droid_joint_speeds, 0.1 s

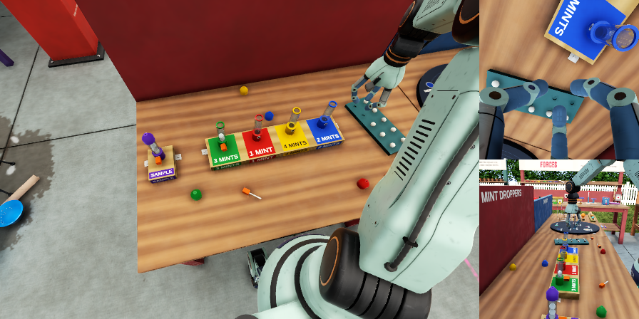R joints 37 27 94 5 54 -39, 409 -316 167, -1 1 -100, 100 -2 -1, 30, tips 0 -23 146, 20 12 146, -20 12 146. Torso joints 292. Base. Head -14 62. Camera 34 194 685, 45 -11 -88, -24 -97 0

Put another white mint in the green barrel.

[0.34, 0.55, -0.54, 0.04, 0.02, -0.36, 0.79, 0.000, 0.000, 0.000, 0.000, 0.000, 0.000, 0.000, 0.000, 0.000, 0.000, 0.000, 0.000, 0.00, 0.00, 0.00]
